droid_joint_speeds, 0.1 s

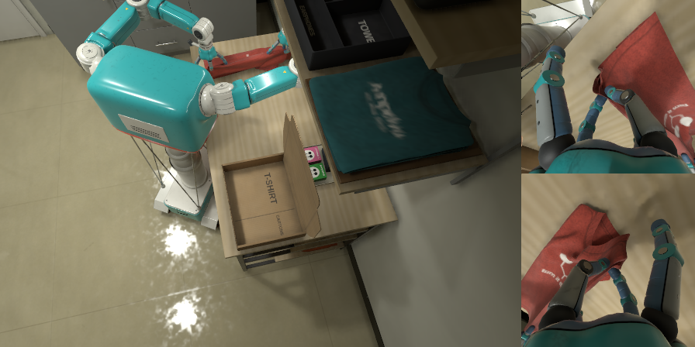R joints 71 66 -60 81 -90 83 -6, 563 -369 85, 14 9 -99, -80 -58 -17, 1, tips 0 -6 124, 75 0 122, 0 9 123, -85 0 117. L joints 99 15 -78 95 -86 85 136, 343 -66 84, 0 0 -100, 81 59 0, 0, tips 0 3 124, 76 0 122, 0 -11 124, -76 0 122. Torso joints 362. Base. Camera -570 -633 1226, 37 13 -92, 33 -95 0

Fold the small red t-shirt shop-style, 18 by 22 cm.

[-0.13, 0.10, 0.01, 0.14, -0.01, -0.09, 0.01, 1.00, 0.000, 0.000, 0.000, 0.000, 0.000, 0.000, 0.000, 0.000, 0.000, 0.000, 0.000, 0.000, -0.03, -0.10, -0.05, 0.00, -0.06, -0.05, 0.10, 1.00, 0.000, 0.000, 0.000, 0.000, 0.000, 0.000, 0.000, 0.000, 0.000, 0.000, 0.000, 0.000, 0.000, 0.000, 0.000, 0.00]
